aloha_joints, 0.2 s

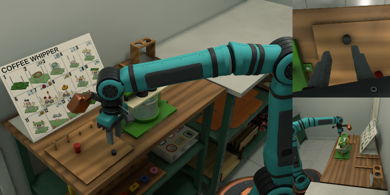R joints -58 5 97 -1 79 36, 405 542 80, 1 -1 -100, -37 93 -1, 34. Base. Camera -349 951 847, 66 -48 -58, -58 -81 0
[-1.009, 0.080, 1.688, -0.009, 1.372, 0.628, 0.31, 0.000, 0.000, 0.000]

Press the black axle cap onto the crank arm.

[-1.023, 0.094, 1.716, 0.000, 1.330, 0.563, 0.31, 0.000, 0.000, 0.000]
